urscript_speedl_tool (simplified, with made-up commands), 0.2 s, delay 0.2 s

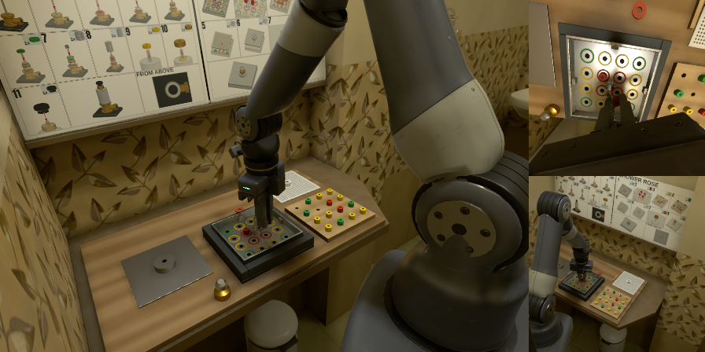R -18 411 576, 1 100 0, 52 0 86, 13. Base. Camera 492, -2 47 88, 100 5 0

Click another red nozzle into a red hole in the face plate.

speedl(in_tool([0.001, 0.002, 0.073, 0.00, 0.00, 0.00]), a=5)
rq_move(254)
set_base([0.000, 0.000, 0.00])
